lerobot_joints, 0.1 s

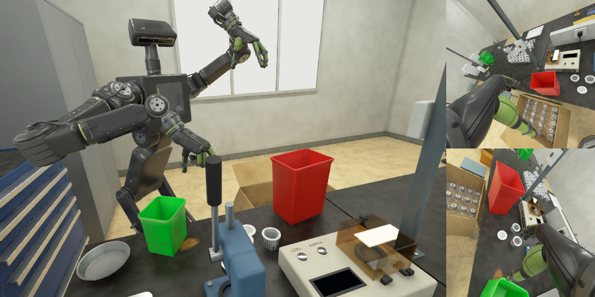R joints 42 70 -38 131 -120 73 -142, 415 -254 1019, -1 1 -100, 96 28 0, 86, tips 15 -4 125, 24 97 125, 6 97 125, -9 40 66, -21 39 60. L joints 123 23 -75 94 -93 103 -110, 449 49 1321, 0 0 -100, -100 0 0, 96, tips 15 12 123, 21 -106 124, 4 -106 125, -13 -107 122, -28 -104 102. Torso joints 470. Camera 783 -740 1300, -47 82 -33, 87 48 -5
{"right_j1.pos": 41.6, "right_j2.pos": 70.3, "right_j3.pos": -38.2, "right_j4.pos": 131.3, "right_j5.pos": -119.5, "right_j6.pos": 73.5, "right_j7.pos": -142.4, "right_grip.pos": 90, "right_thumb_x.pos": 15.1, "right_thumb_y.pos": -3.8, "right_thumb_z.pos": 124.6, "right_index_x.pos": 23.8, "right_index_y.pos": 97.3, "right_index_z.pos": 125.0, "right_middle_x.pos": 6.1, "right_middle_y.pos": 97.4, "right_middle_z.pos": 125.3, "right_ring_x.pos": -9.4, "right_ring_y.pos": 40.4, "right_ring_z.pos": 66.1, "right_little_x.pos": -21.1, "right_little_y.pos": 39.3, "right_little_z.pos": 59.8, "left_j1.pos": 122.7, "left_j2.pos": 23.3, "left_j3.pos": -75.3, "left_j4.pos": 94.1, "left_j5.pos": -93.2, "left_j6.pos": 103.3, "left_j7.pos": -110.0, "left_grip.pos": 100, "left_thumb_x.pos": 15.0, "left_thumb_y.pos": 12.0, "left_thumb_z.pos": 123.1, "left_index_x.pos": 21.1, "left_index_y.pos": -105.6, "left_index_z.pos": 124.2, "left_middle_x.pos": 4.0, "left_middle_y.pos": -106.2, "left_middle_z.pos": 125.3, "left_ring_x.pos": -12.6, "left_ring_y.pos": -106.9, "left_ring_z.pos": 121.5, "left_little_x.pos": -28.2, "left_little_y.pos": -104.4, "left_little_z.pos": 102.2, "t1.pos": 470.4}

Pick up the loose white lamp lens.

{"right_j1.pos": 40.4, "right_j2.pos": 62.6, "right_j3.pos": -42.7, "right_j4.pos": 124.0, "right_j5.pos": -126.5, "right_j6.pos": 70.8, "right_j7.pos": -146.4, "right_grip.pos": 90, "right_thumb_x.pos": 15.2, "right_thumb_y.pos": -4.0, "right_thumb_z.pos": 124.5, "right_index_x.pos": 23.8, "right_index_y.pos": 97.3, "right_index_z.pos": 125.0, "right_middle_x.pos": 5.9, "right_middle_y.pos": 97.9, "right_middle_z.pos": 125.3, "right_ring_x.pos": -9.5, "right_ring_y.pos": 40.4, "right_ring_z.pos": 66.2, "right_little_x.pos": -21.0, "right_little_y.pos": 39.3, "right_little_z.pos": 59.9, "left_j1.pos": 122.6, "left_j2.pos": 23.3, "left_j3.pos": -75.3, "left_j4.pos": 94.1, "left_j5.pos": -93.2, "left_j6.pos": 103.2, "left_j7.pos": -110.0, "left_grip.pos": 100, "left_thumb_x.pos": 15.0, "left_thumb_y.pos": 12.0, "left_thumb_z.pos": 123.1, "left_index_x.pos": 21.1, "left_index_y.pos": -105.6, "left_index_z.pos": 124.2, "left_middle_x.pos": 4.0, "left_middle_y.pos": -106.2, "left_middle_z.pos": 125.3, "left_ring_x.pos": -12.6, "left_ring_y.pos": -106.9, "left_ring_z.pos": 121.5, "left_little_x.pos": -28.2, "left_little_y.pos": -104.4, "left_little_z.pos": 102.2, "t1.pos": 470.3}
